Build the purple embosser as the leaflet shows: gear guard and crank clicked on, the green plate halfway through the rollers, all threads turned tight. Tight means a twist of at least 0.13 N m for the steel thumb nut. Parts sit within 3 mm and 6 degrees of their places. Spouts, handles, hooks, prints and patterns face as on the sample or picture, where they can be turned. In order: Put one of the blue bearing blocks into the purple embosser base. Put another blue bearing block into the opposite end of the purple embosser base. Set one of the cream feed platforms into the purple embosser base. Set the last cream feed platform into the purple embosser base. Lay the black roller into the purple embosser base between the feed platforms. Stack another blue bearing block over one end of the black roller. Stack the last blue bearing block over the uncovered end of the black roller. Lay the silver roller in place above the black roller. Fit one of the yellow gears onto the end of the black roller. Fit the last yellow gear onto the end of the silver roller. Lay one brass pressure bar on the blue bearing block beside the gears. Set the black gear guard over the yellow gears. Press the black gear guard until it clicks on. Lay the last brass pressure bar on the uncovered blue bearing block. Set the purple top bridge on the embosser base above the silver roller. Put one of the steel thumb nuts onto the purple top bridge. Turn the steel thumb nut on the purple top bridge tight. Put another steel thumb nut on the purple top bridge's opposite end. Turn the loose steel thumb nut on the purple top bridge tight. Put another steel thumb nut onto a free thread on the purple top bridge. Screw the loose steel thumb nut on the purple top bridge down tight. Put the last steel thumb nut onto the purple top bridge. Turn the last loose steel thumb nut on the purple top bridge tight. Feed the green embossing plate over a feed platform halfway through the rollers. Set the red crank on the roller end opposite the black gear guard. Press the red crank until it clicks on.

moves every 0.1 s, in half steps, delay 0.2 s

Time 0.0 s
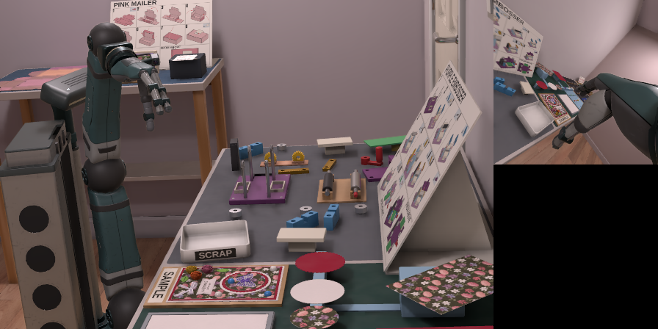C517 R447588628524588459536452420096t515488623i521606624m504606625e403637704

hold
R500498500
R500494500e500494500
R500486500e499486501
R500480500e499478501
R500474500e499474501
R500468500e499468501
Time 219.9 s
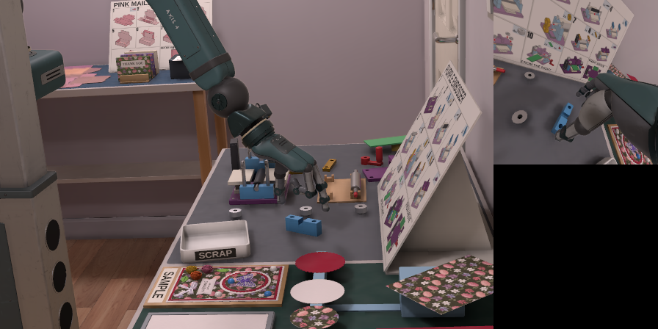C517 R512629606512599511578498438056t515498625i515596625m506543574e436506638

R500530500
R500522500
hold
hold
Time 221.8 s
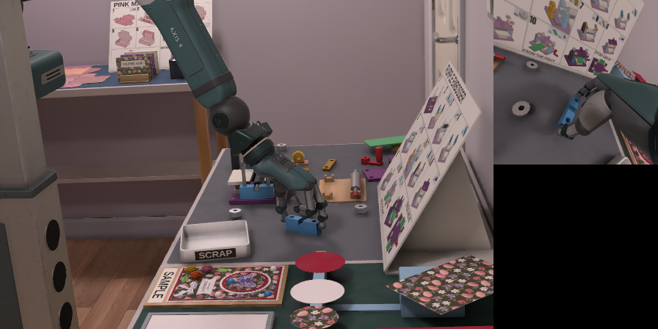C517 R512637606511599511579498438045t515505625i515588625m506543574e438512637

Rm500500497
Rt501525497i502474497m500500497
Ri502475497m500500497
Rm500500497
Rm500500497
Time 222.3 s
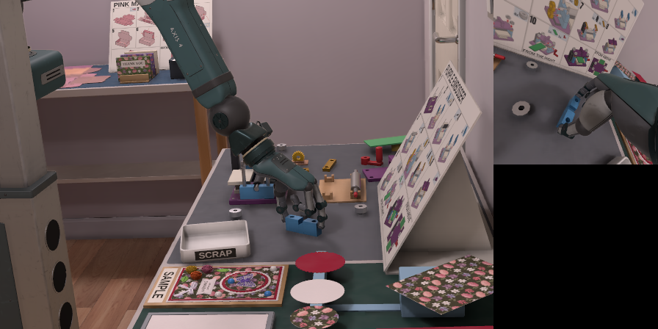C517 R512637606511599511579498438043t516507625i515586625m506543570e438512637

hold
R500490500m500500497
R500476500
R500452500
R500426500m500501498
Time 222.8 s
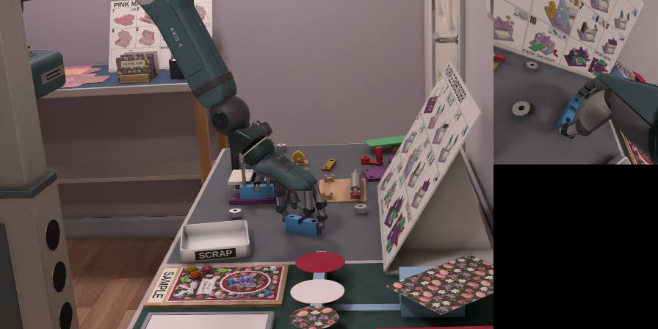C517 R512636606511599511579498438042t515507624i515586625m506543566e438510637

R499410501
R499408504
R498424514500498500500
R497446530500494500500
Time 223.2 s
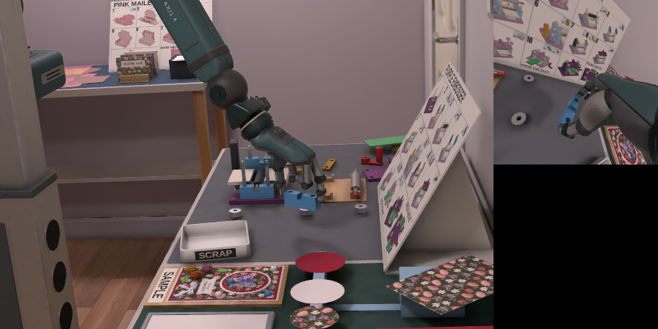C517 R512619606511599511579498438043t515507624i515586625m506544563e433496640

R493470554501492501500
R489486578501488501500
R486496597500484500500
R484500604500482500500
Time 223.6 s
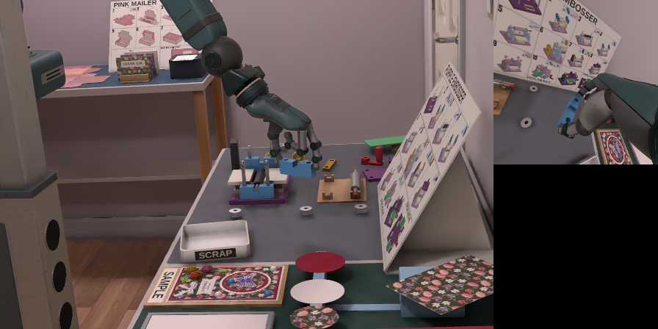C517 R511610613511599511581498441043t515507624i515586625m506544563e430489644

R484500607501482501500
R484500607501482501500
R484500607500482500500
R486500608500480500500
